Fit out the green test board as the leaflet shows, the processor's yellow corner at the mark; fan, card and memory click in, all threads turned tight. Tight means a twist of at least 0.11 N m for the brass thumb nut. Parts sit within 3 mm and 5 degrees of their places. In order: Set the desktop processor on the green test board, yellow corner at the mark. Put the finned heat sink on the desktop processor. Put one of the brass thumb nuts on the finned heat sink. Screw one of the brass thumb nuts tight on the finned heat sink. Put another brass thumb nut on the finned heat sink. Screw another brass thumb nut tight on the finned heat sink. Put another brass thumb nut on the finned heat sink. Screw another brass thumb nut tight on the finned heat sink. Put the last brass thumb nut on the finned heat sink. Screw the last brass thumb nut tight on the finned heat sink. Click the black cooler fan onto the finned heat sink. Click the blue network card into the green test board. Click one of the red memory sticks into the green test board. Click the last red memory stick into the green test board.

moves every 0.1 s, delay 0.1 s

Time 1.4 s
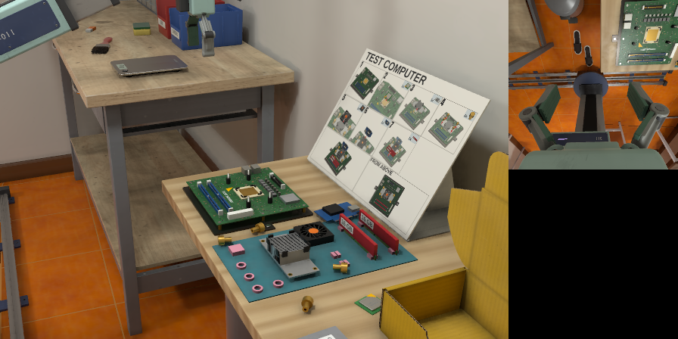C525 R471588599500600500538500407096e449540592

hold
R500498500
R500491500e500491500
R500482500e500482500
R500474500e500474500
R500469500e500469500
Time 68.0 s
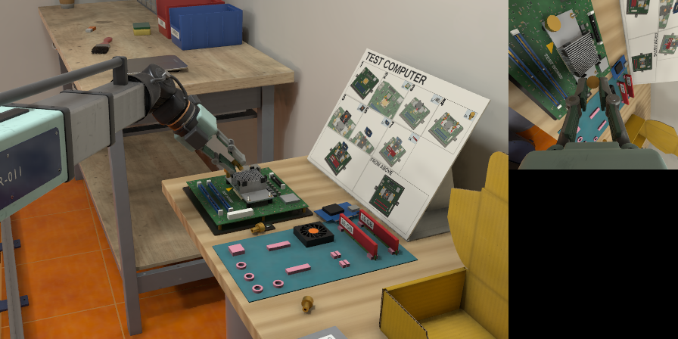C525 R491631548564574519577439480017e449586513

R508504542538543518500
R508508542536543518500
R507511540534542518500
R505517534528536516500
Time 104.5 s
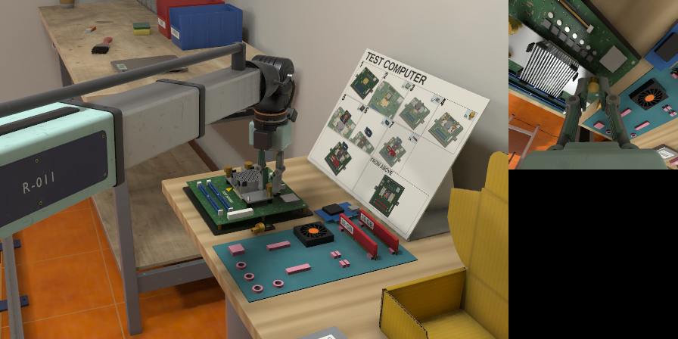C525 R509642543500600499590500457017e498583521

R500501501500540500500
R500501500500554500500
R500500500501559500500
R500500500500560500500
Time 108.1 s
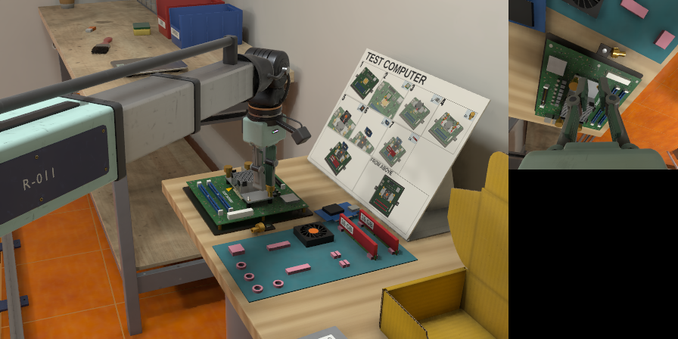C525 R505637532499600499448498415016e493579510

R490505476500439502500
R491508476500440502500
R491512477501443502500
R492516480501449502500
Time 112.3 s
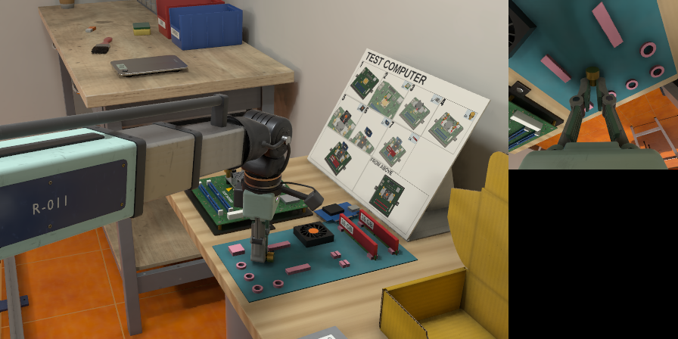C525 R503653495496600501478500402009e491592475

hold
R500502500500501500510
R500501500500501500507
hold
hold
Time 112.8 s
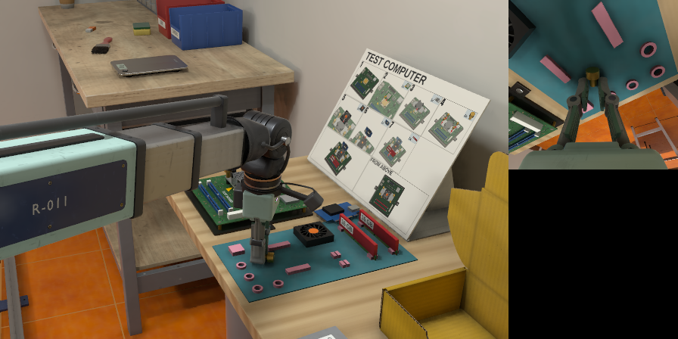C525 R503654495496600501477500403019e491592474

hold
hold
R501497500500499503500
R503494499501499507515
R507489498503499514500
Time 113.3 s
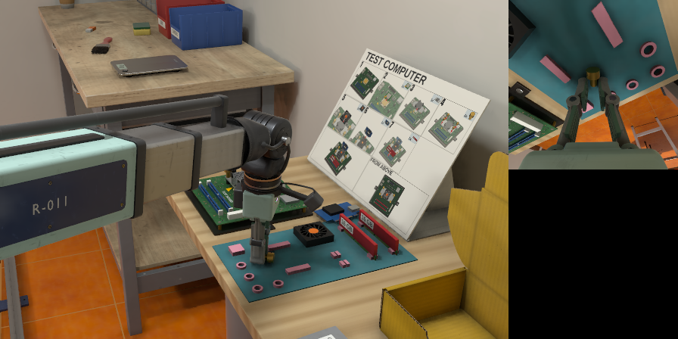C525 R503654495495600501477500403016e492592474

R510484498505500520500
R512482498506500525500
R512483498506499525500
R509488498504499520500
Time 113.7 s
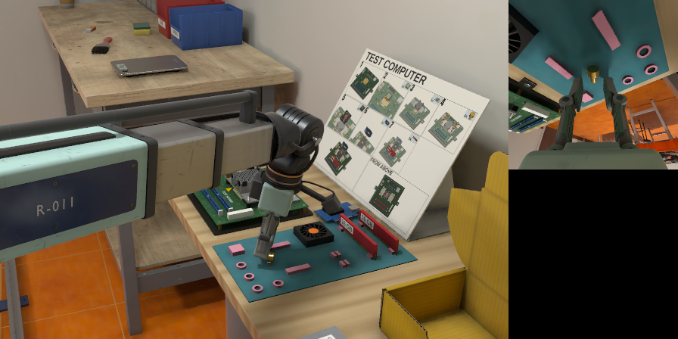C525 R506649495474596506478500403031e505590472

R506492498503499514500
hold
hold
hold
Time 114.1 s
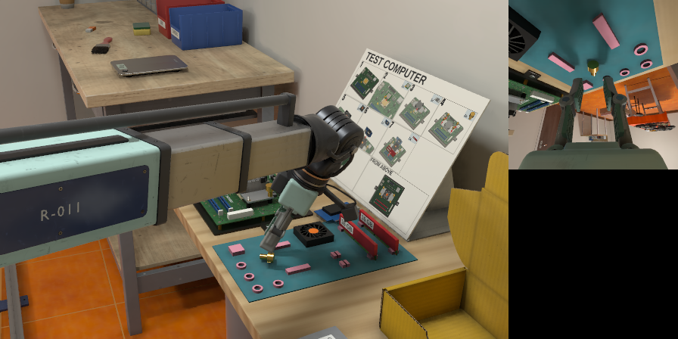C525 R509645494455589510479500402031e517591470

hold
R500503500500501500500
R500505500
R500510501500502501500
R501514501
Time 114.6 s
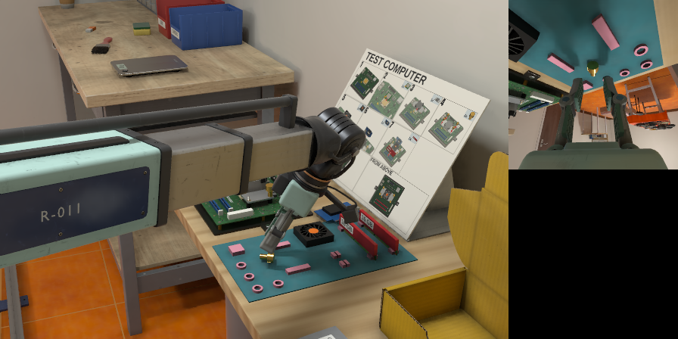C525 R509646494455589510478500402031e517591470

R501517500
R500517500500501500500
R500513500
R500508500
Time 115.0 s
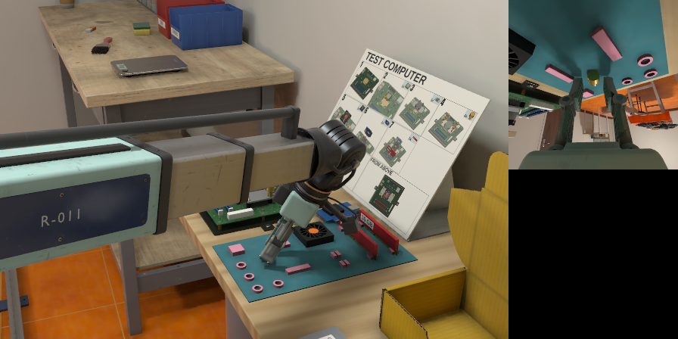C525 R509651494455588511477500403031e518596470

R500503500
hold
R500500500500500500469
hold
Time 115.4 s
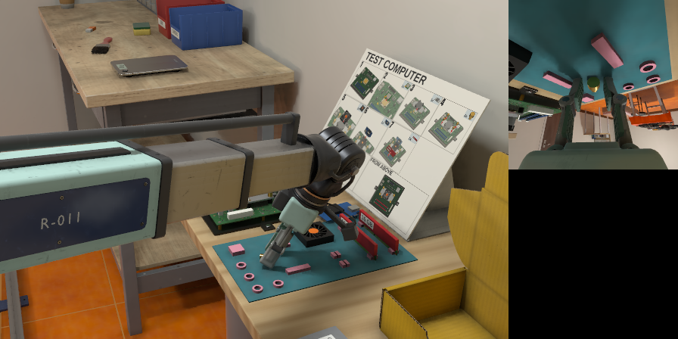C525 R509653494455589511476500403031e517598470

hold
hold
hold
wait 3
R500494501501499500500
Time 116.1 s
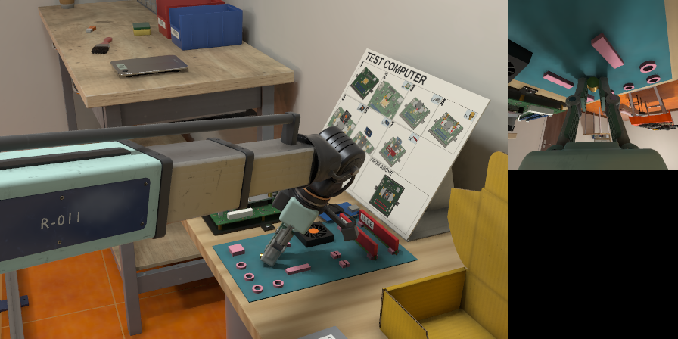C525 R509653494455589511476500403017e517598470

R499487503503497499500
R498478509511490498500
R496474515519482496500
R494475523529473493500
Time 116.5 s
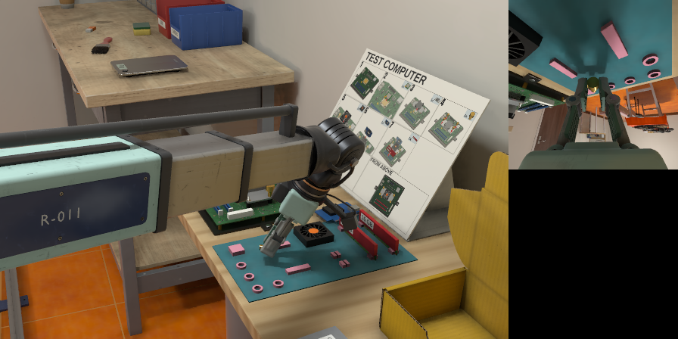C525 R508647497455588516487511401017e516593470

R493479529536467489500
R492486532540463485500
R492490533541463482500
R492493533541464480500
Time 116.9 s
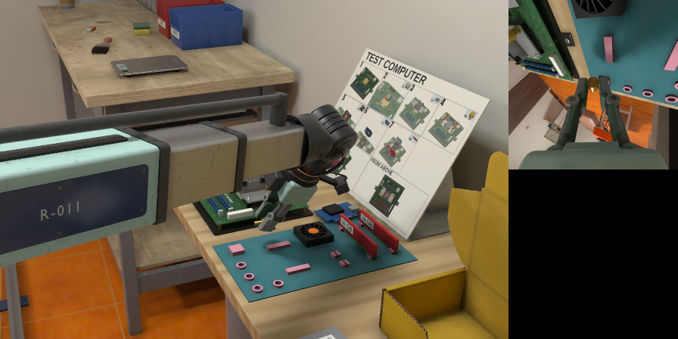C525 R506641506458584534526547416017e514590469

R492494533540465477500
R492495533540467474500
R492495533539468472500
R493494532539470469500
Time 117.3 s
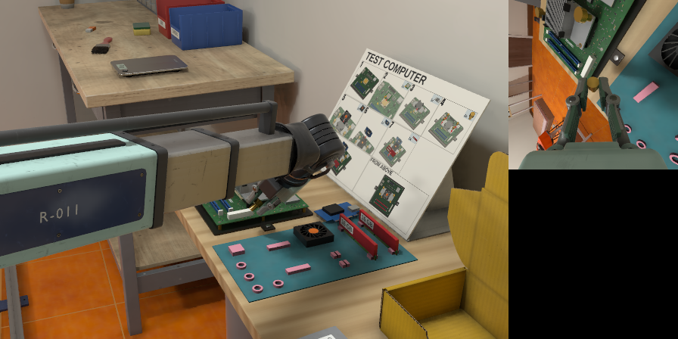C525 R503639518461573556570563466017e509593468

R493495532539471467500
R493496532538474465500
R493497531535477466500
R494502525529482470500
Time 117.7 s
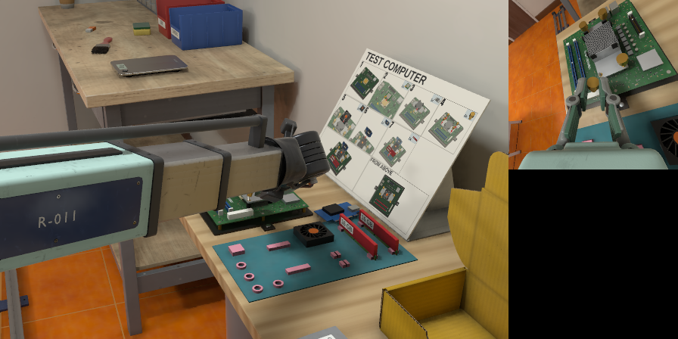C525 R500637530465557574593532519017e505598469

R495507518522487477500
R497510510513493486500
R499511504
R500507501502499498500
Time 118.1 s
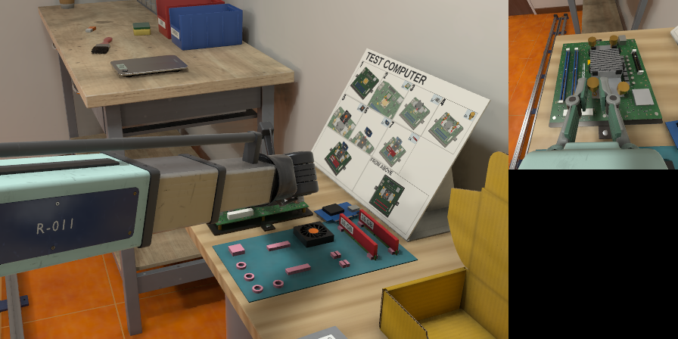C525 R499640536467547582593500537017e502607471

hold
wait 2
R500501500
R499502500
R499504500
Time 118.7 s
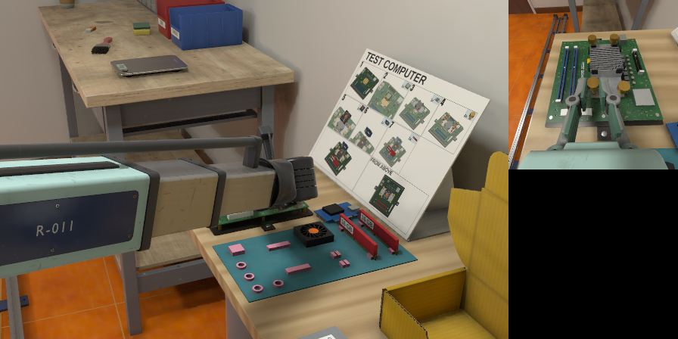C525 R499641536467546582593500538017e503608471

R500505500
R500506500499500500500
R500507499
R500506500
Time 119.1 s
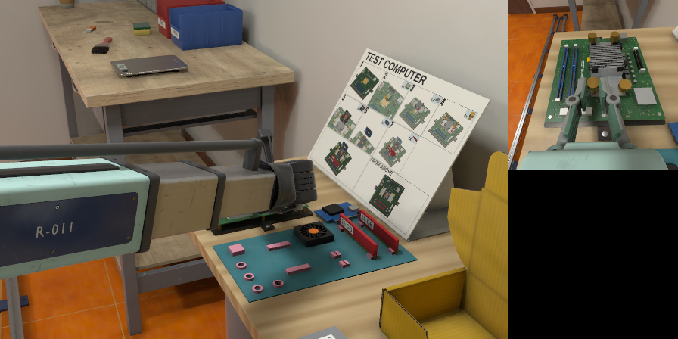C525 R499643536467547582593500538017e503610471

R500504500
hold
hold
R500503500500500500510
R500503500500500500506
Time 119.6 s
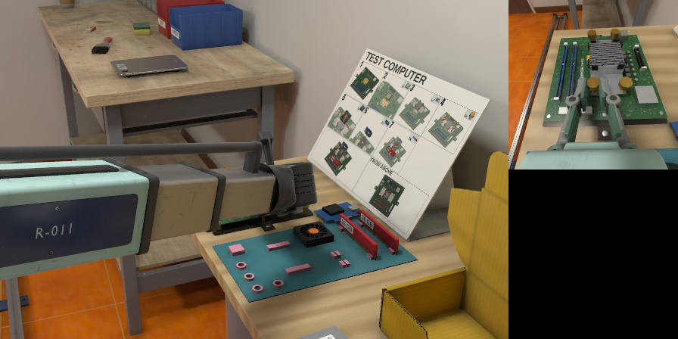C525 R499644536467546582593500537017e503610471

hold
hold
R499499500497500499500
R500499500493500497500
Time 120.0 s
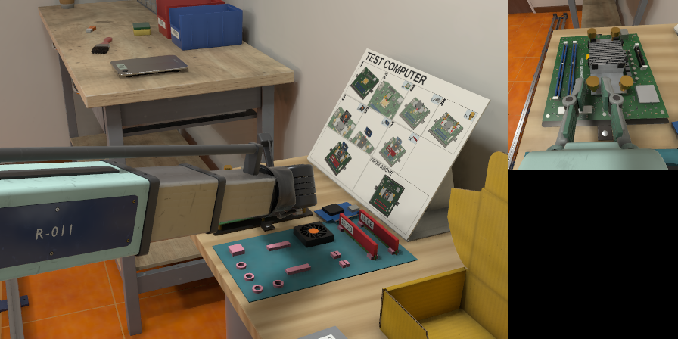C525 R499645536467546582593500537023e503611471

R499498501486500494500
R499497501477499491500
R498497502470499488500
R500496502466500486500
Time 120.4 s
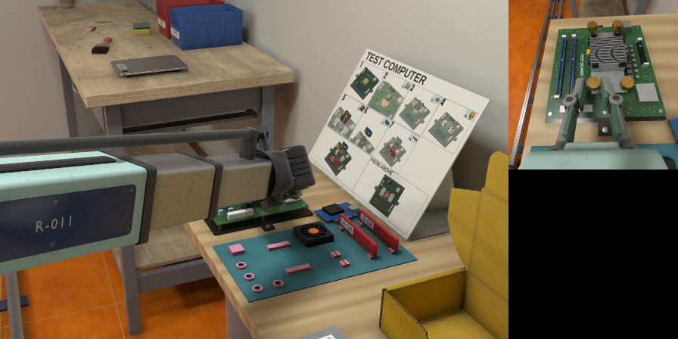C525 R498644536469560574593500538023e501604475

R500497503465501485500
R500497503464501485500
R499497504465500485500
R499497504465500486500
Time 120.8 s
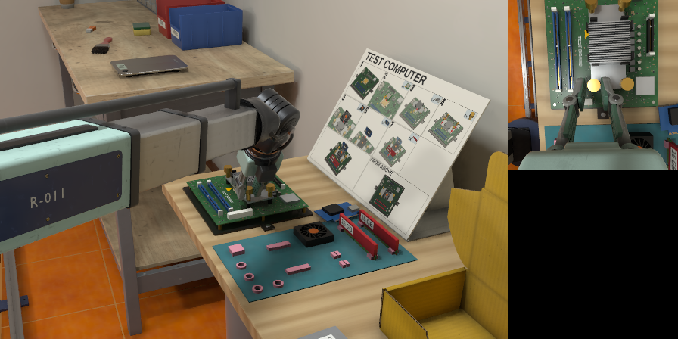C525 R498643537483589542593500538023e495589492

R499498504470500487500
R500499503477500490500
R499500501485503494496
R499501500492507498500
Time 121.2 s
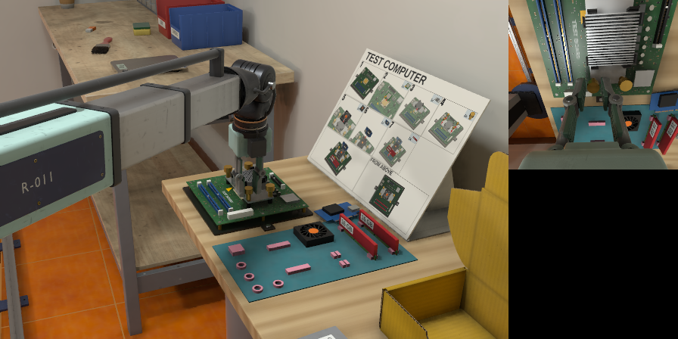C525 R498642538498600506593500538023e488583512

R500501500497509499500
hold
hold
hold
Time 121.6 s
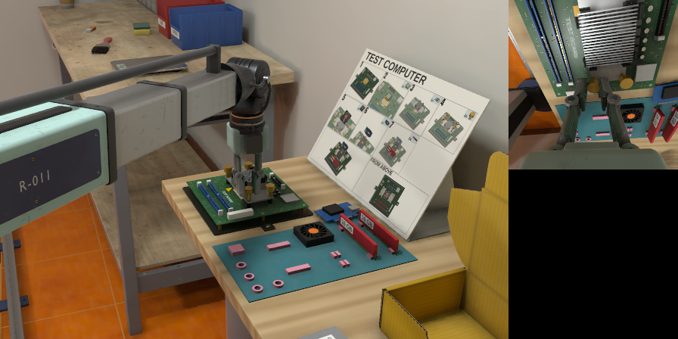C525 R498642538500600500596500530019e487583516

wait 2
R500500506
R499500511
R495500512
R494500507
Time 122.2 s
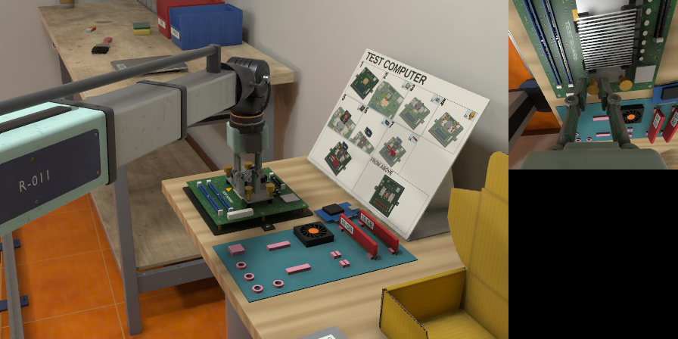C525 R498642540500600499596500529019e487583517

R498500490
R505500474
R509500474
R508499487
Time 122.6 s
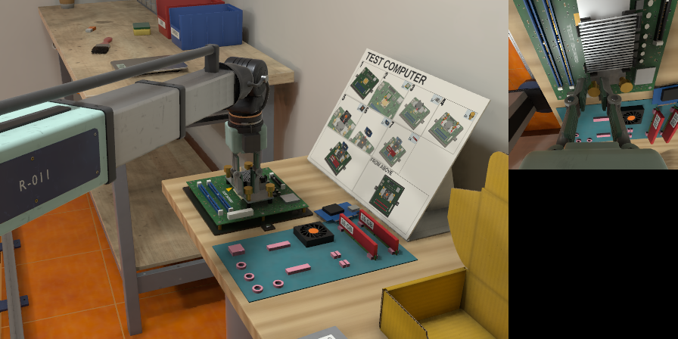C525 R498642538501600500596499529020e486583516

R501499511
R494500527
R490500526
R492500512
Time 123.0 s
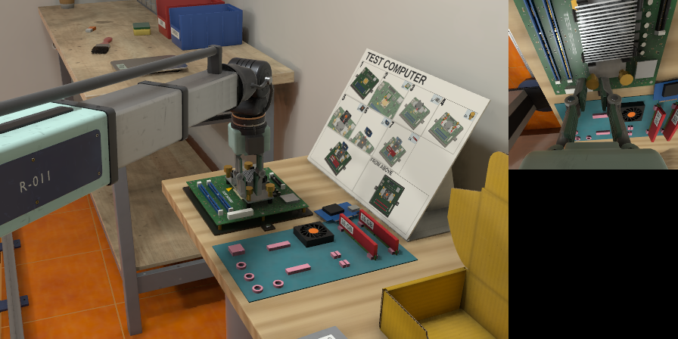C525 R498642538500600500596500530020e487583516

R498500488
R505500473
R509500473
R508500487
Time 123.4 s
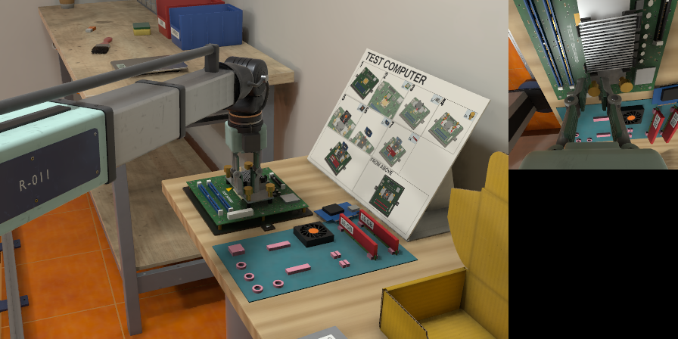C525 R498642537501600500596499529020e487583513

R501500511
R494500527
R490500526
R492500512
